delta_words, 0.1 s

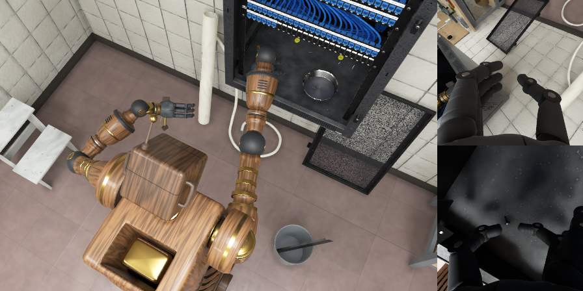R 136 1418 947, -2 96 27, 96 -6 28, 25, tips 0 -23 129, 23 102 129, 0 20 130, -23 99 132. L -182 1529 845, 85 47 23, -51 66 56, 26, tips 0 22 145, 23 -21 147, 0 -21 147, -23 -21 147. Camera 2676, -3 92 40, 100 3 0

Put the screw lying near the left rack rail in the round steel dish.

R left 3 down 4 away 5 tipaway 2 ccw 6 close 1t500500501i500500500m500500501r500504497 L right 0 open 1t500501500i500500500m500500500r500500500
